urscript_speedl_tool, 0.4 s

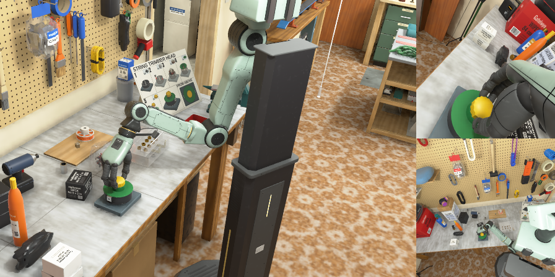R -229 1022 1403, 0 100 0, -51 0 -86, 40, tips 19 26 149, 31 85 150, 8 85 150, -13 51 68. Base. Camera 1128, 5 50 86, 100 -10 0

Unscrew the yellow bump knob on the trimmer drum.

speedl(in_tool([0.001, 0.001, -0.003, 0.00, 0.00, -1.50]), a=5)
rq_move(199)
set_thumb([0.000, 0.000, 0.000])
set_index([0.002, 0.002, 0.002])
set_middle([0.000, -0.002, -0.002])
set_ring([0.000, 0.000, 0.000])
set_base([0.000, 0.000, 0.000])
